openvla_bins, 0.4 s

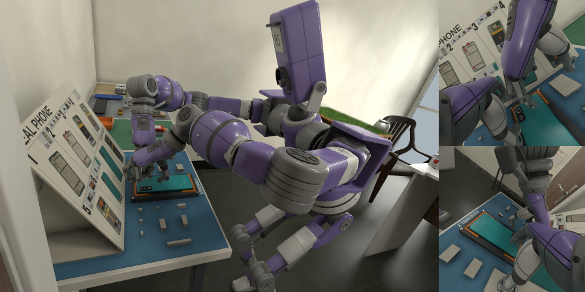R -225 42 699, -22 81 55, 30 59 -75, 81, tips 15 -2 124, 24 94 126, 6 95 125, -10 41 66. L -204 101 626, -19 89 42, 93 2 36, 36, tips 15 -12 113, 15 -82 114, 6 -44 69, -10 -41 61. Base. Camera 442, 17 -89 -42

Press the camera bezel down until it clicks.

132 143 103 128 127 127 215 128 128 128 128 128 128 128 128 128 128 128 128 165 152 74 128 128 128 125 128 130 131 128 127 130 128 129 130 128 128 130 128 128 128
